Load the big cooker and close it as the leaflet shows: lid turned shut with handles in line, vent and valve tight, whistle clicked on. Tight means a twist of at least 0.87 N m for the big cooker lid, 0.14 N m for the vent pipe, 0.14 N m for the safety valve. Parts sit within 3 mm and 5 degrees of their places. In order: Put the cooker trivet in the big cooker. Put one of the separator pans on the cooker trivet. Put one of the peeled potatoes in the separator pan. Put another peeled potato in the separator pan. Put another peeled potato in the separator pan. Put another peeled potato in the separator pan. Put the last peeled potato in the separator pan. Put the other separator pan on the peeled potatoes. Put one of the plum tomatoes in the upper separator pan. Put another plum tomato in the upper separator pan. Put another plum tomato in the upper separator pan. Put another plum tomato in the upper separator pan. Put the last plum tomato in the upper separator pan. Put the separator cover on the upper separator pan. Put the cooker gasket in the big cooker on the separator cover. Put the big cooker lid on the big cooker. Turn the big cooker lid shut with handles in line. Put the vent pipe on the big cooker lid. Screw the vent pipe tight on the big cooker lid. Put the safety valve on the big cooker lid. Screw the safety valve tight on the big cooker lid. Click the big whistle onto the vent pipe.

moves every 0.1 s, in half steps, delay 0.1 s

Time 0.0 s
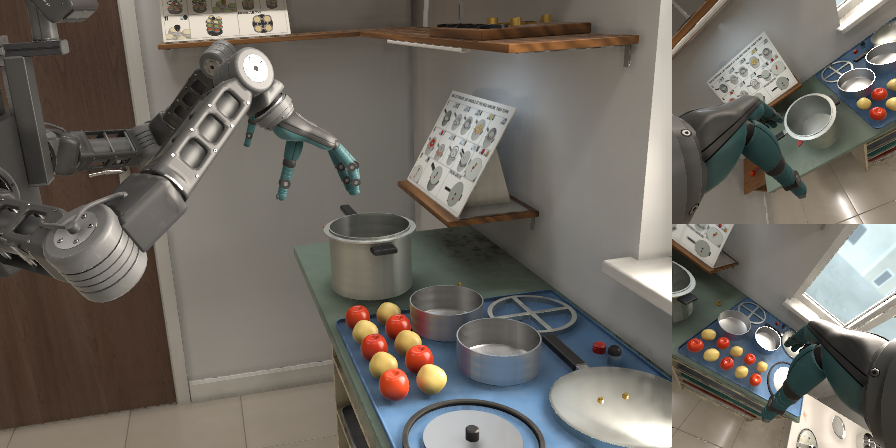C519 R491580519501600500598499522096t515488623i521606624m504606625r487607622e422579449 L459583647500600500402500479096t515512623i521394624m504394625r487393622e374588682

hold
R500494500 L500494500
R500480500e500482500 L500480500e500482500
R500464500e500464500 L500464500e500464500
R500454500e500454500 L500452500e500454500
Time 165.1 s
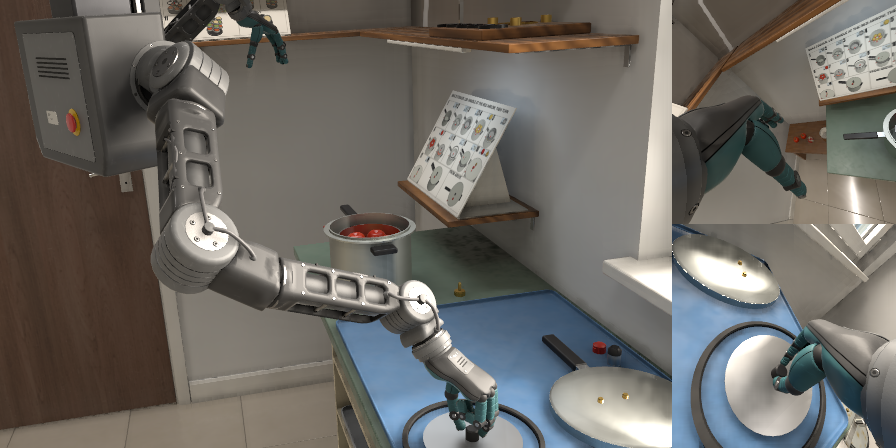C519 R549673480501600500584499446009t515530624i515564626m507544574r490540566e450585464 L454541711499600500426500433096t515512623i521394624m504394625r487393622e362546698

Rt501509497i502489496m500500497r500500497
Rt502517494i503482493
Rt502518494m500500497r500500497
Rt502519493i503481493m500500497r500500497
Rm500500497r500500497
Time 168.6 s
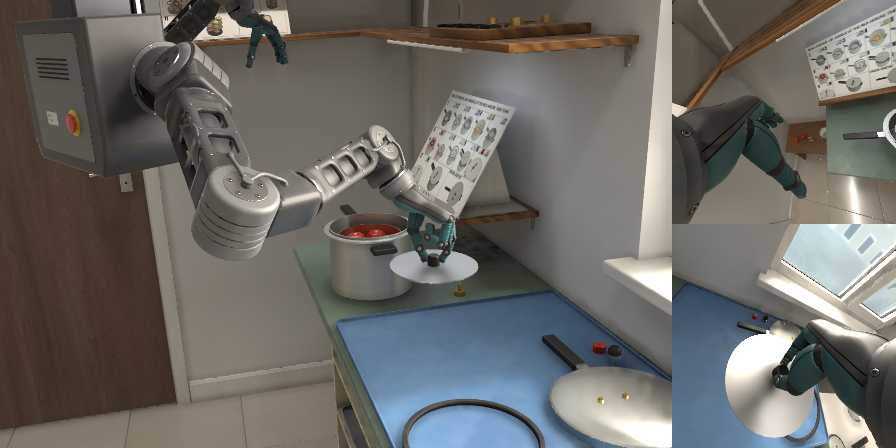C519 R540614536500600500599500484007t515532623i515562625m507544563r490542556e470570460 L453541711499600500426500433096t515512623i521394624m504394625r487393622e363546698

R487480595500482500500
R487494590500484500500
R490502579500488500500e586450539
R491508569501490502500e570464538
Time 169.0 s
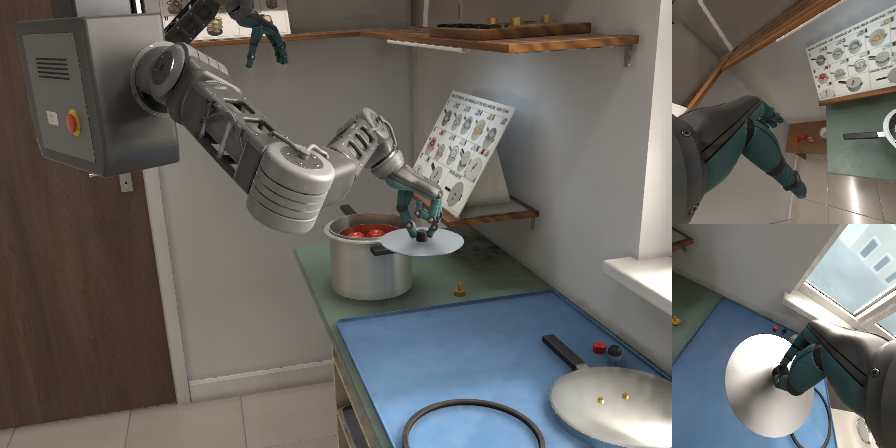C519 R537612555500600499600500496007t515532623i515562625m507544563r490542556e489562467 L453541712499600500426500432096t515512623i521394624m504394625r487393622e363546698

R493510568501490502500e537530548
R487512583501486502500e516584565
R484514598502484499500
R486512605502482499500
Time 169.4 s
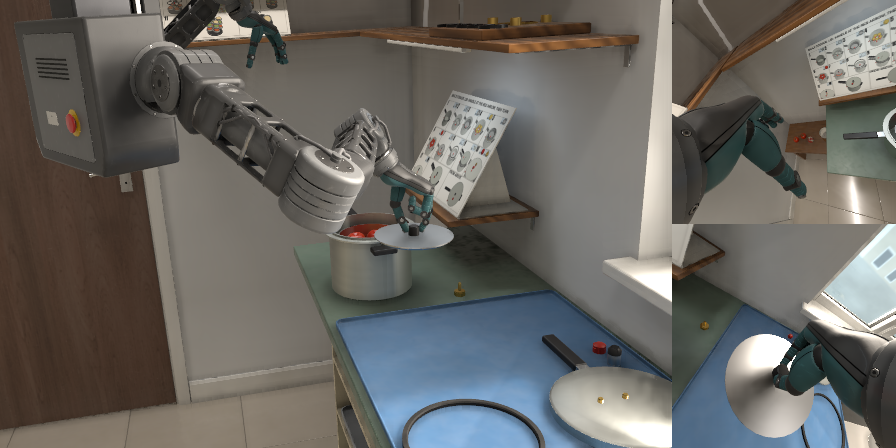C519 R535615573500600500600500506007t515532623i515562625m507544563r490542556e495574481 L453541712499600500426500433096t515512623i521394624m504394625r487393622e363546698

R485512607502482499500
R486512609500484500500
R485514607500484500500
R485514607502482499500
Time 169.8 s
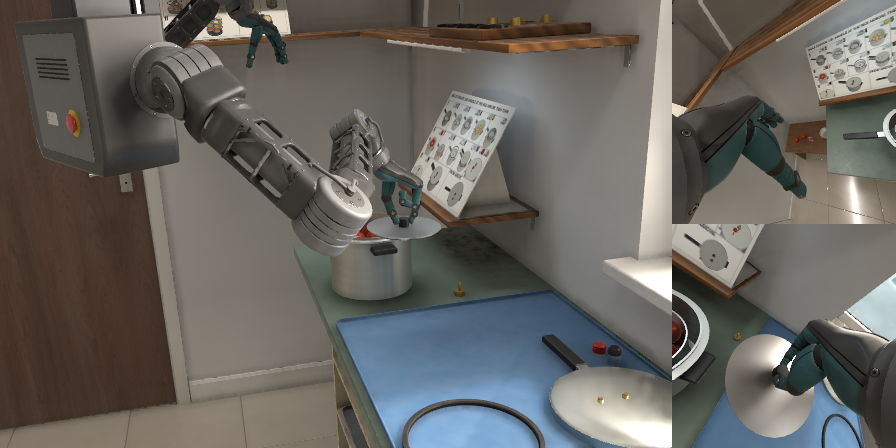C519 R532617593500600499599500517007t515532623i515562625m507544563r490542556e497585496 L453541712499600500426500432096t515512623i521394624m504394625r487393622e363546698

R484514606502482499500
R484514606500484500500e505516589
R485514607501484502500
R487512606503482501500
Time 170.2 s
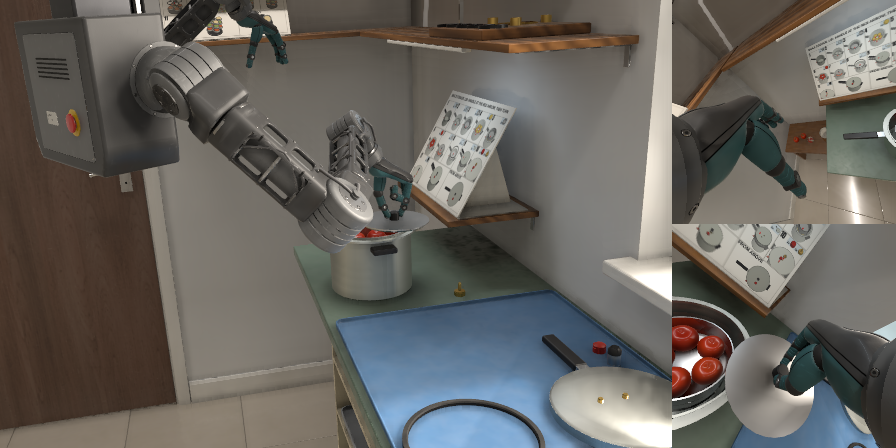C519 R529621619500600499595501531007t515532623i515562625m507544563r490542556e498592522 L454541712499600500426500433096t515512623i521394624m504394625r487393622e363546698

R486514605502482499500
R485518603502484499500
R487524595502486499500
R490526572502488499500
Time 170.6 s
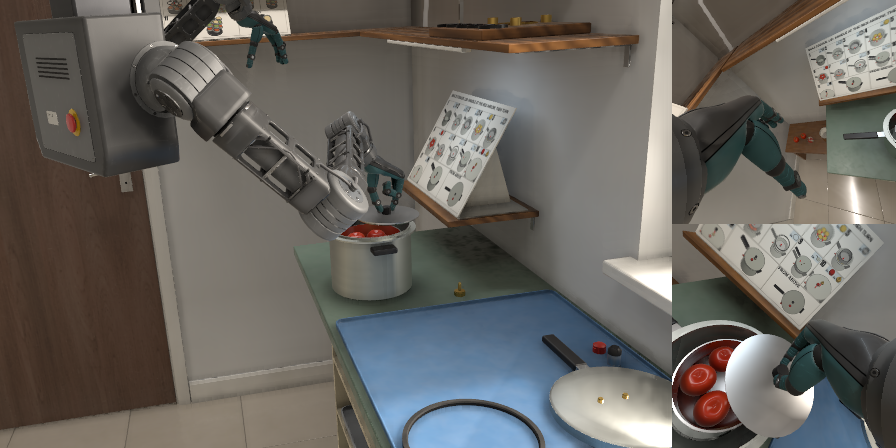C519 R525625641500600499591500542007t515532623i515562625m507544563r490542556e496593540 L453541712499600500426500433096t515512623i521394624m504394625r487393622e363546698

R495524544503492501500
R499514519501496502500
R500504504500498500500t501518494i504480493m499501499r500501500
hold
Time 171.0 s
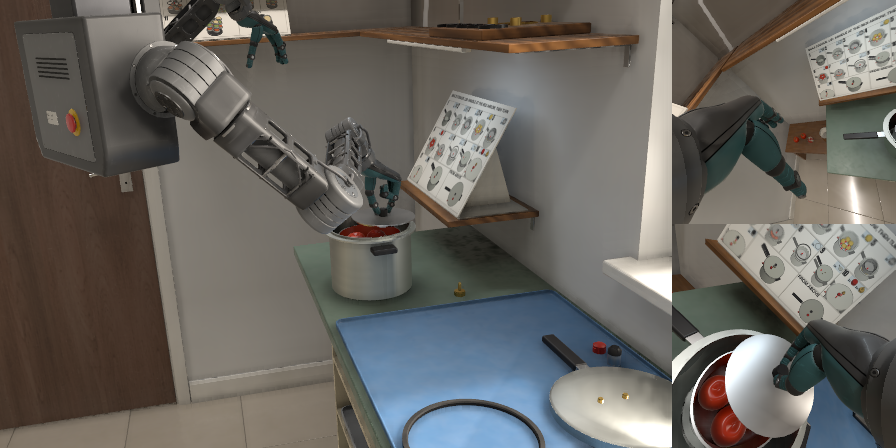C519 R525628648500600500589500546007t515532623i516562625m507544563r490543556e495592545 L454541711499600500426500433096t515512623i521394624m504394625r487393622e363546698

hold
hold
hold
hold
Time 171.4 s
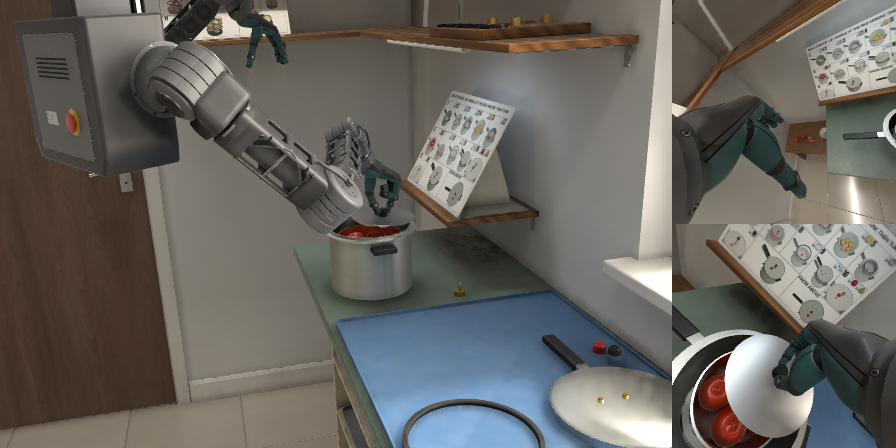C519 R525628648500600500589500546007t514532623i518562625m506545562r490543556e494593545 L453541711500600500426500433096t515512623i521394624m504394625r487393622e363546698

R502500499
Rt504519494
hold
hold
R480500505501500497500
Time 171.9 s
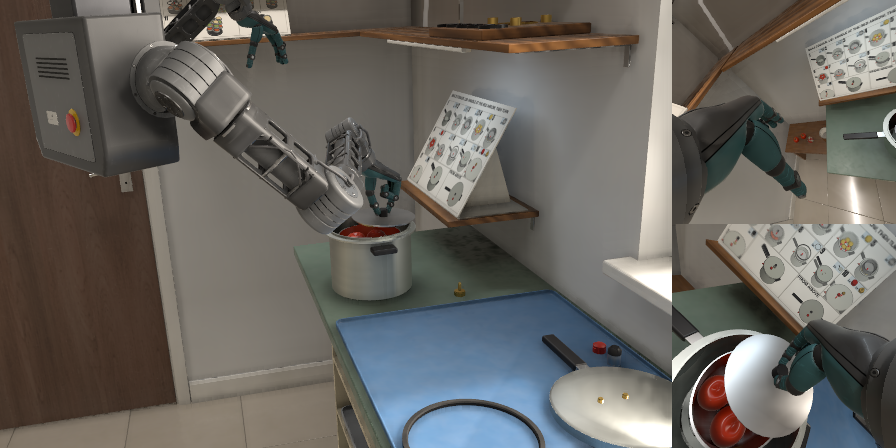C519 R525628647500600500589500546007t515531624i518562625m506545562r490543556e495593545 L453541711500600500426500433096t515512623i521394624m504394625r487393622e363546698

R460504507500500496500
R454518508500500496500e489510504
R463534507500500496500e488510502
R479540503t505519494
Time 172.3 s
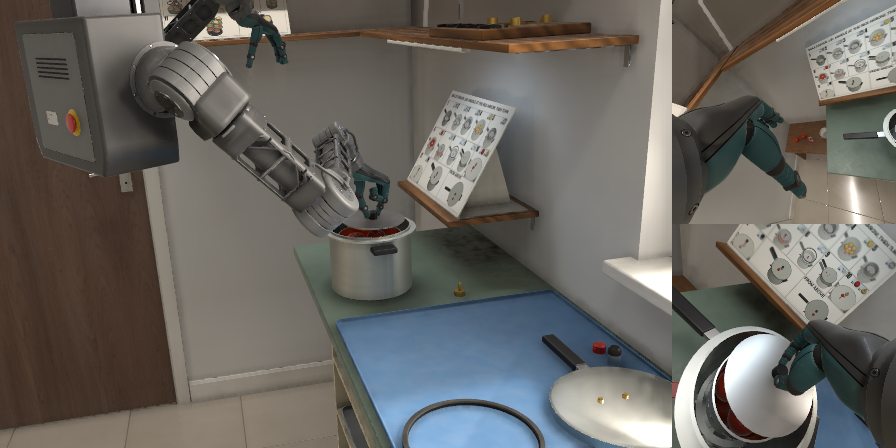C519 R517632649503600500589497546007t515531624i518562625m506545562r490543556e492595546 L453541711500600500426500433096t515512623i521394624m504394625r487393622e363546698

R491538500
R500530500
R502520499
R500512500
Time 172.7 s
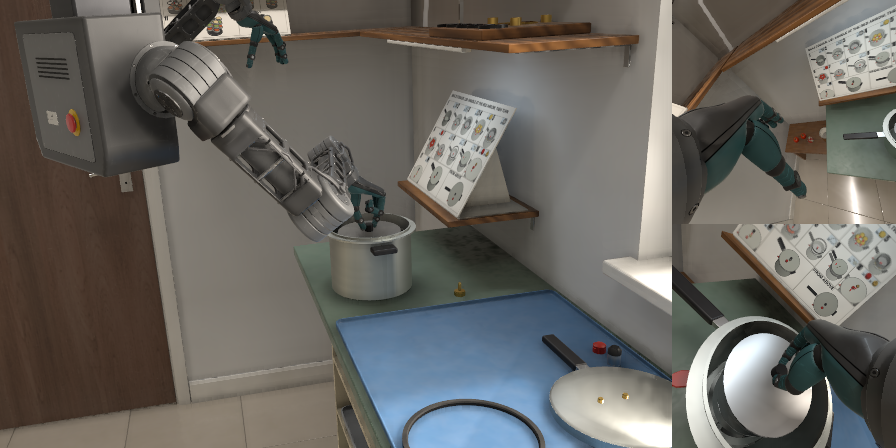C519 R516639649504600500589497546007t517531624i518562625m506545562r490543556e490596545 L454541711500600500426500433096t515512623i521394624m504394625r487393622e363546698

hold
hold
R500482500
R502460499
R521448500
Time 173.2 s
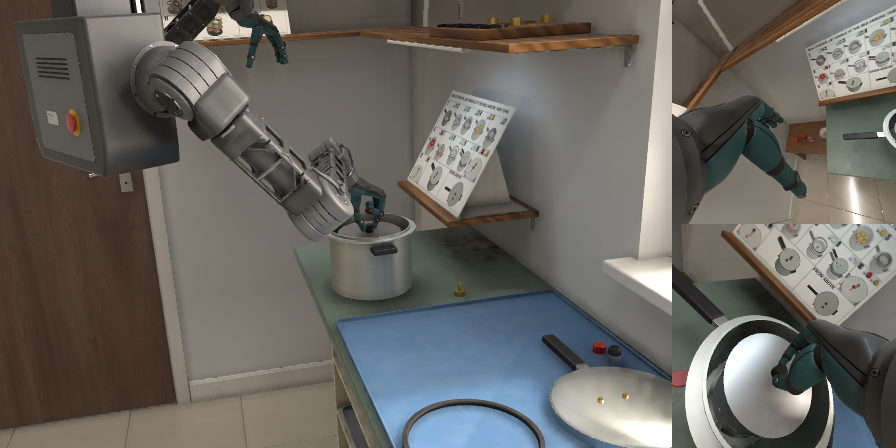C519 R516636649504600500589497546007t517531624i518562625m506545562r490543556e491596545 L453541711499600500426500433096t515512623i521394624m504394625r487393622e362546698

R539452496
R545466495
R539484496
R524496498
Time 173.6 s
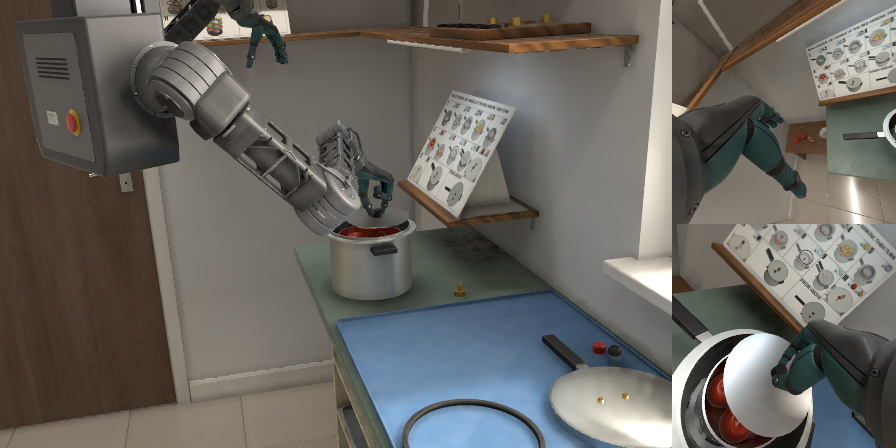C519 R522628648504600500589497546007t517531624i518562625m506545562r490543556e494593545 L454541712500600500426500433096t515512623i521394624m504394625r487393622e363546698

R509498500
hold
hold
R480502502497500499500
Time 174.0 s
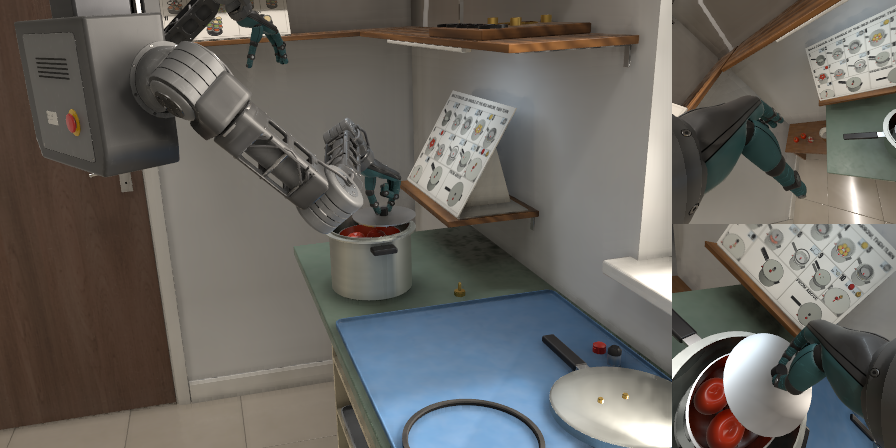C519 R525628648504600500589497546007t517531624i518562625m506545562r490543556e495592545 L453541711500600500426500433096t515512623i521394624m504394625r487393622e363546698

R461506504496500500500
R453520506496500500500e489508509
R461536504496500500500e488508507
R478540501
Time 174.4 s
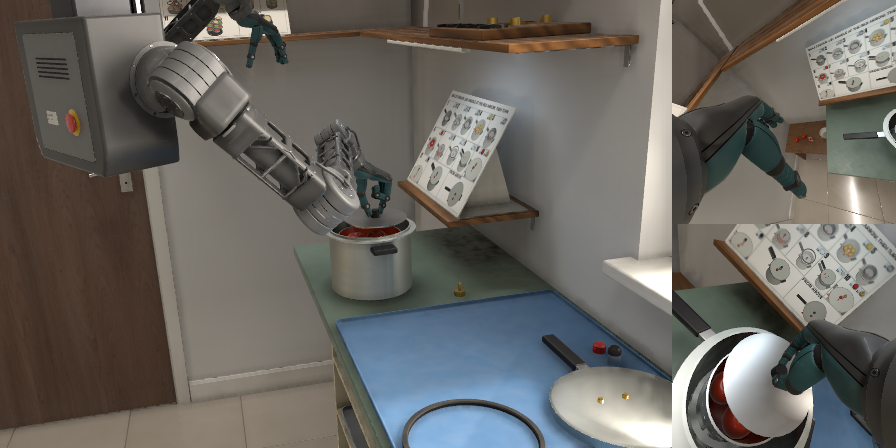C519 R518631649504600497589498546007t517531624i518562625m506545562r490543556e492594547 L453541712499600500426500433096t515512623i521394624m504394625r487393622e363546698

R491538500
R500530500
R500522500
R500512500
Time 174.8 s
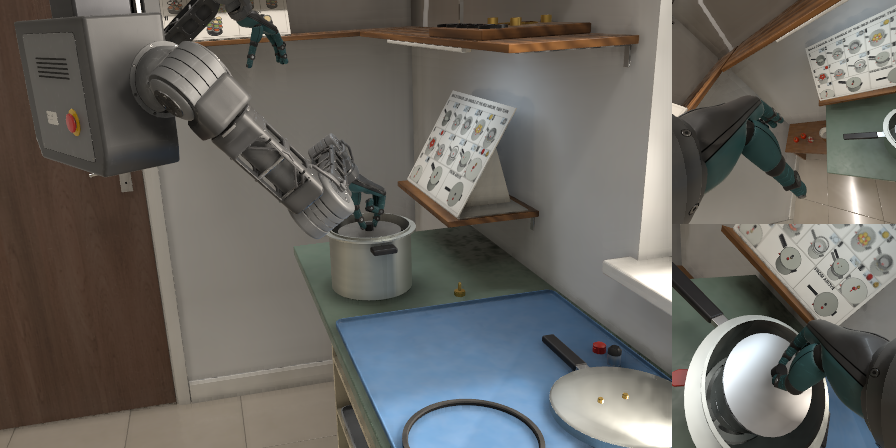C519 R516638649503600496589499546007t517531624i518562625m506545562r490543556e490596547 L454541711500600500426500433096t515512623i521394624m504394625r487393622e363546698

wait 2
Rt503518494i501483494
Rt502506499i499498500m500500502
Rt499484503i497519503m500499505r500499503
Rt499465501i498532501m500498508r500497506
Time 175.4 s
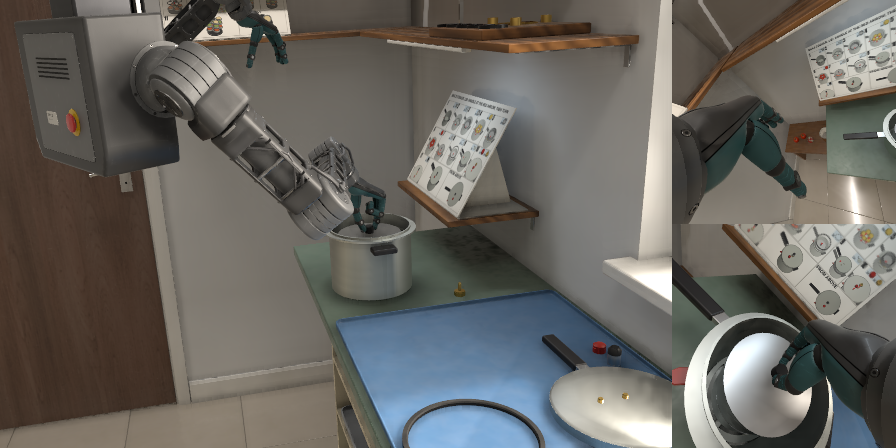C519 R516639649503600497589499546009t517530624i517564626m506545563r490543556e490596547 L453541712500600500426500433096t515512623i521394624m504394625r487393622e362546698

Rt498459498i499538497m500499505r500499507
Ri500526495m500500506r500499506
Ri500513497m500500505r500499505
Rr500499503
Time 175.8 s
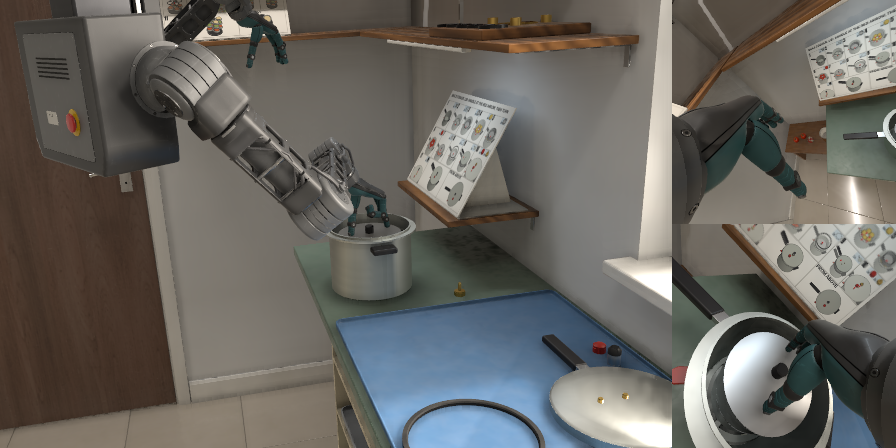C519 R516640649503600496589499546068t515490624i515604624m506543572r490541564e490596546 L453541712500600500426500433096t515512623i521394624m504394625r487393622e363546698

hold
hold
R500472500t500513501i500492502
R503446494t500516500i500488502
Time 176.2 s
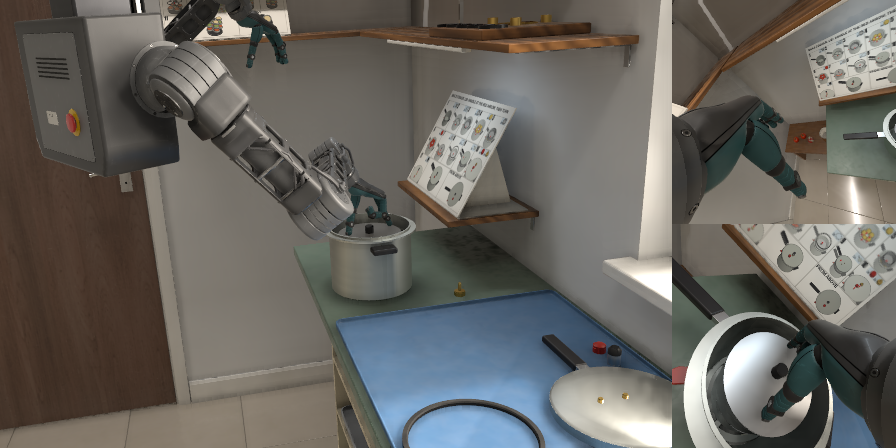C519 R516639649503600496589499546071t515489623i515606624m506543574r490540566e490596547 L453541711500600500426500433096t515512623i521394624m504394625r487393622e363546698

R514444467t500515497i500488501
R524458436t500511491i500488494
R530474412t500512484i500489489e529492417
R536486401501500502500t501510486i501488483
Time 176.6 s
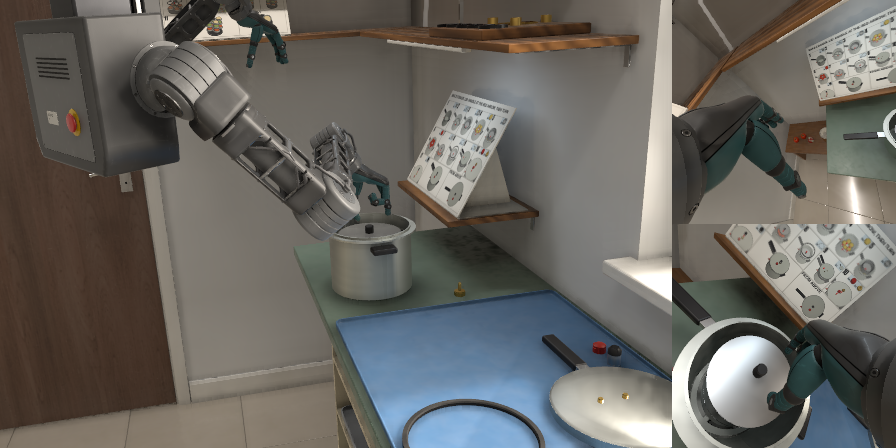C519 R519628639504600497589498546041t516509618i515587622m506543574r490540566e495594535 L453541711500600500426500433096t515512623i521394624m504394625r487393622e363546698

R538502396t501511491i501490488
R535518395t501510497i501490494
R534526398t500505499i501490498
R537530399i501494500
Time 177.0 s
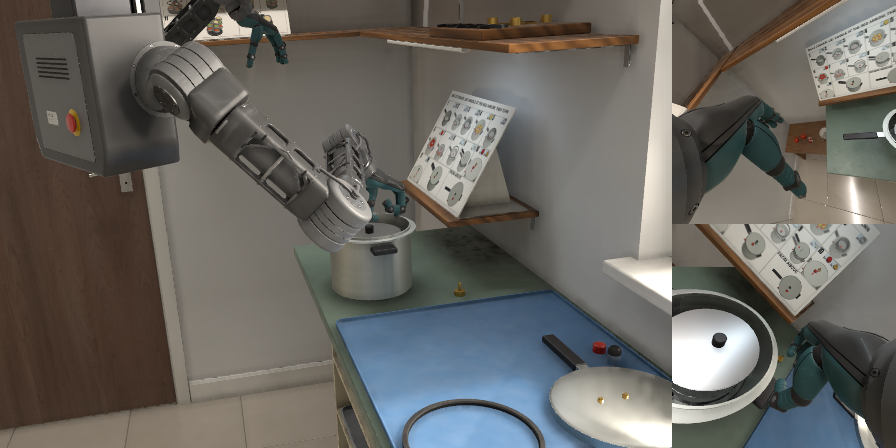C519 R527630617503600497589499546020t517522606i516573608m506543574r490540566e497591512 L453541712500600500426500433096t515512623i521394624m504394625r487393622e362546698

R537530399501502502500i501495500e503460400
R537530399i500498500
R537530399t500503500
R537532399t501504500
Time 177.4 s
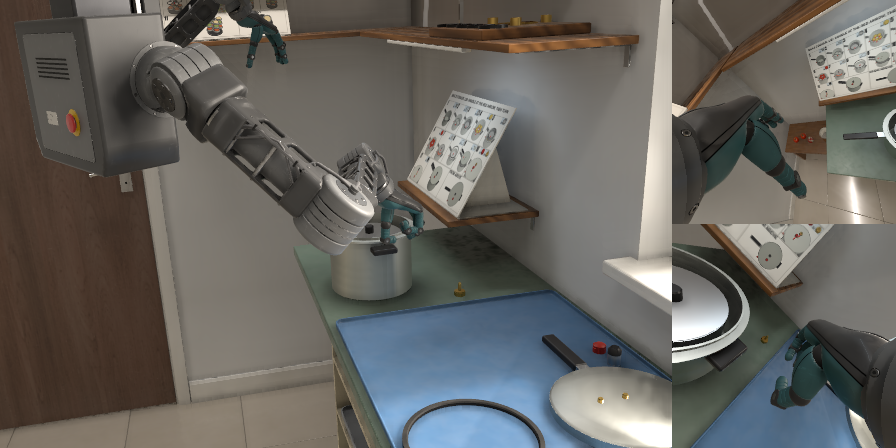C519 R535636595502600498589499546017t517523606i517567608m506543574r490540566e497581491 L454541711500600500426500433096t515512623i521394624m504394625r487393622e363546698

R537532399t501500500i500499500
R537530399501500502500t500503499i501495498m500500499r500500498
R537530399t500501499i500498499m500501500r500500499
R539530398t500505499i501496498m500500498r500500498
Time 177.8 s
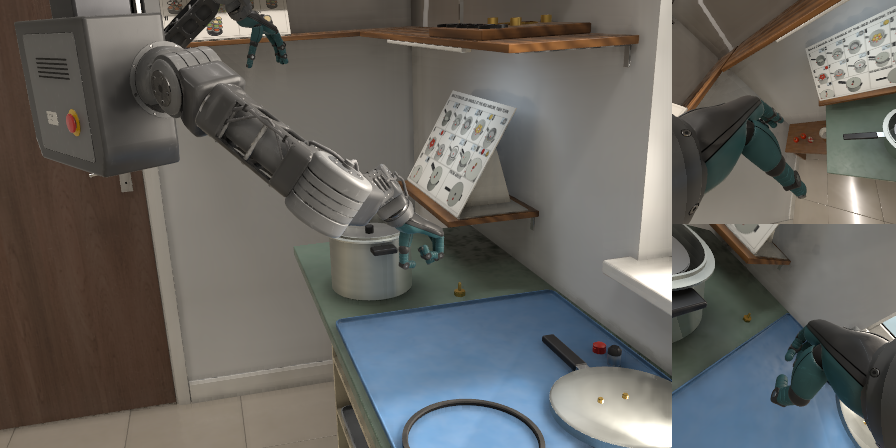C519 R542642576502600498589499546014t517525606i517566607m506543574r490540566e497570479 L453541712500600500426500433096t515512623i521394624m504394625r487393622e363546698

R537530399t500500501i499502501m500500501r500500501
R537530399502500499500t500500501
R537530399
R537530399i500501500
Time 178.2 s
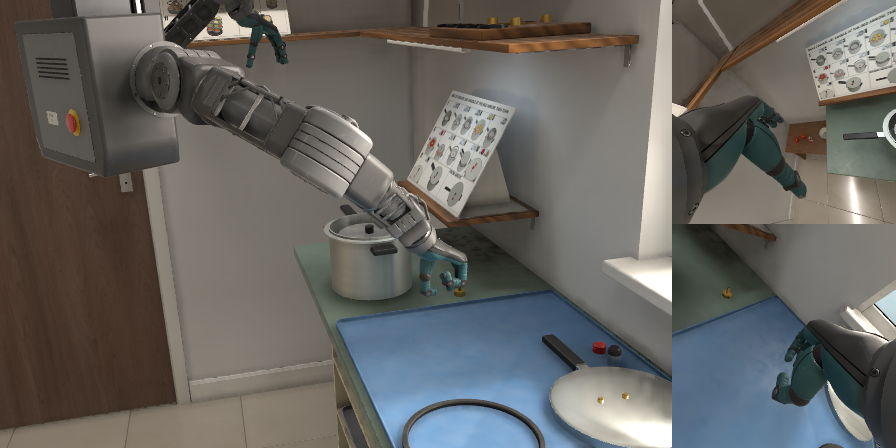C519 R551650551502600499589499546012t517528606i517566608m506543574r490540566e498549470 L454541711500600500426500433096t515512623i521394624m504394625r487393622e363546698

R537530399501502502500
R536532397
R536532397
R537530399500500500500
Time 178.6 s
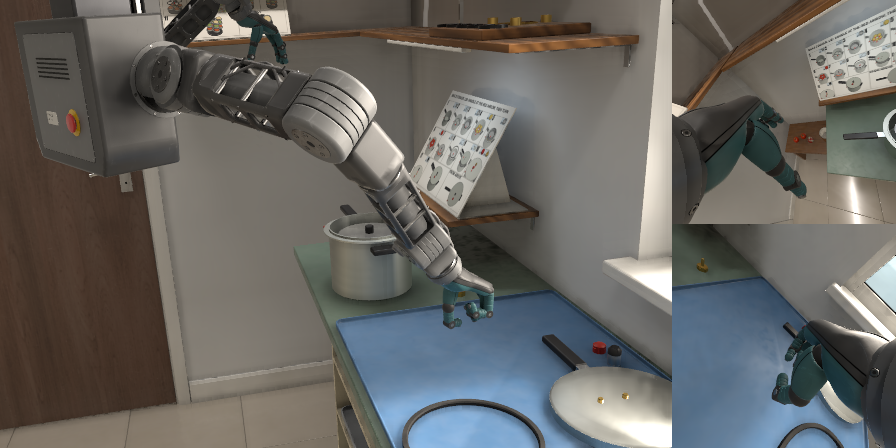C519 R559657529501600499589499545012t517528606i518566607m506543574r490540566e499541470 L454541711500600500426500433096t515512623i521394624m504394625r487393622e363546698

R538530400
R538530400502500499500
R536532401
R534530402
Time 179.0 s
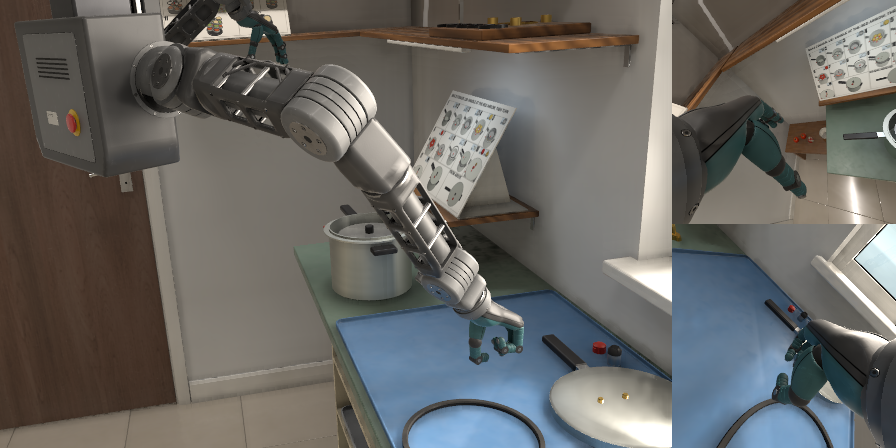C519 R567663507501600500589499546012t517528606i518566607m506543574r490540566e497545468 L454541712500600500426500433096t515512623i521394624m504394625r487393622e363546698

R528524420500500500500
R521516444
R512508473
R503504489
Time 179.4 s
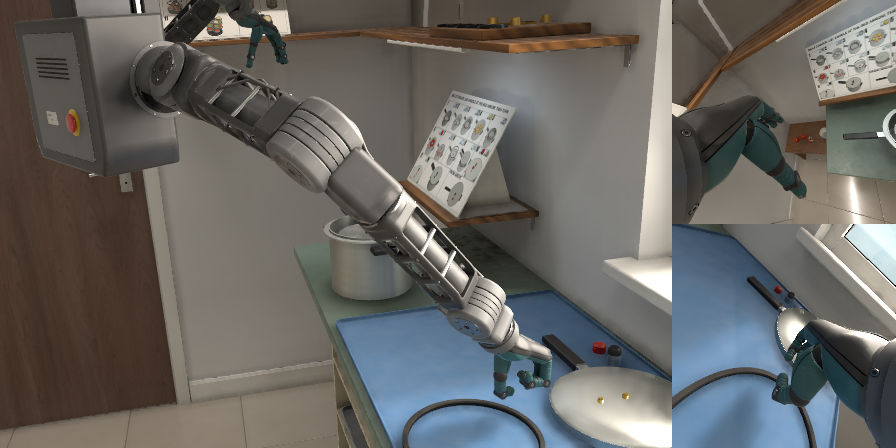C519 R572668492500600500589499546012t517528606i518566607m506543574r490540566e493553467 L454541712500600500426500433096t515512623i521394624m504394625r487393622e363546698

hold
hold
hold
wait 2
R498500501
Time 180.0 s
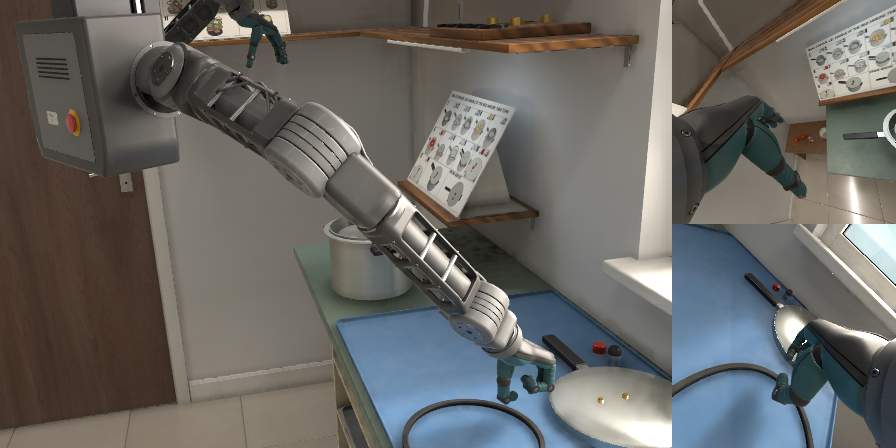C519 R572668491501600500589499546012t517528606i518566607m506543574r490540566e493553467 L454541712500600500426500433096t515512623i521394624m504394625r487393622e363546698

hold
hold
hold
R504518500
